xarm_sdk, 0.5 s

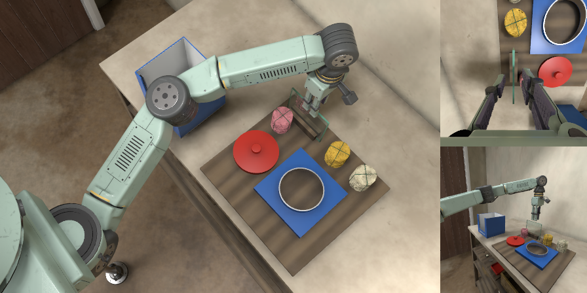R 868 -59 975, 0 0 -100, -100 -1 0, 32. Base. Camera 377 -316 1972, 21 30 -93, 77 -63 -3
arm.set_servo_cartesian([868.4, -58.6, 974.6, -179.9, -0.2, -89.7])
arm.set_gripper_position(229)
base.move(0.0, 0.0, 0.0)

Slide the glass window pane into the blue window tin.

arm.set_servo_cartesian([868.2, -57.3, 948.1, -180.3, -0.1, -89.2])
arm.set_gripper_position(130)
base.move(-0.1, 0.0, 0.0)
